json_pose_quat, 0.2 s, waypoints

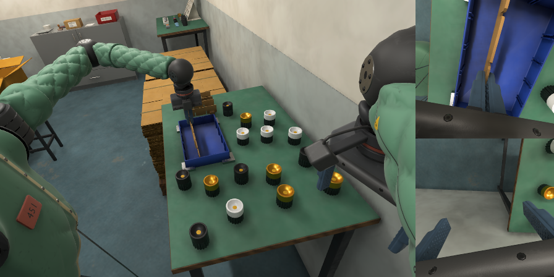R 655 -379 319, 0 0 -100, 0 100 0, 110. L 631 288 124, 1 5 -100, 96 -27 -1, 2. Base. Camera 395 -490 638, 29 74 -61, 89 -44 -12
{"right": {"position": [0.655, -0.379, 0.319], "rotation": [0.001, 0.000, -1.000, 0.001], "gripper": 0.110}, "left": {"position": [0.631, 0.288, 0.124], "rotation": [0.018, -0.795, -0.606, -0.017], "gripper": 0.002}, "base": [0.000, 0.000, 0.000]}

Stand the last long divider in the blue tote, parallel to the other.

{"right": {"position": [0.655, -0.379, 0.318], "rotation": [0.001, 0.000, -1.000, 0.000]}, "left": {"position": [0.671, 0.274, 0.118], "rotation": [0.026, -0.795, -0.606, -0.028], "gripper": 0.000}}
